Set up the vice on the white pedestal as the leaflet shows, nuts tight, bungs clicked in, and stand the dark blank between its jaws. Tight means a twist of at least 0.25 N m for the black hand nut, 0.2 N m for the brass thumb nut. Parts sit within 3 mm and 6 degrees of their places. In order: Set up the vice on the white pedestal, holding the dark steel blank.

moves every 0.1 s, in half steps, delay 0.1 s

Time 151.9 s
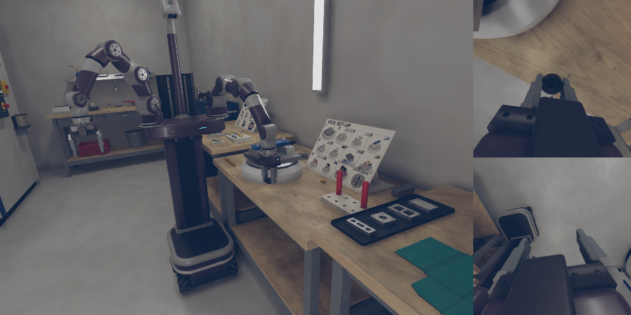C518 R336575532500600501407501464094e361467572 L534619532501600499574499433038e508515577

L490428580503450501500
L490428580503450501500
L490428580503450501500
L490430580503450501500
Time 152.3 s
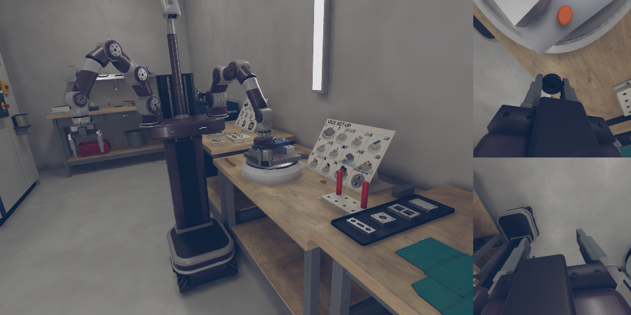C518 R336575532500600501407501464094e361467572 L532604548501600499593499464038e506494587

L490432580503450501500
L490434580503450503500
L490436582503450501500
L489452583503450501500
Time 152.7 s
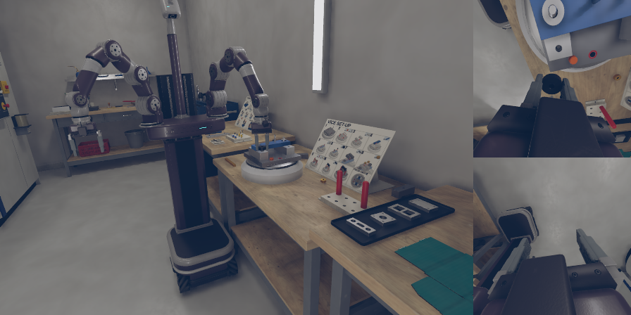C518 R336575532500600501407501464094e362467572 L530589565501600499600499500038e502479601

L489468583503448501500
L492484579503450501500
L492494575503452501500
L492504555503464501500
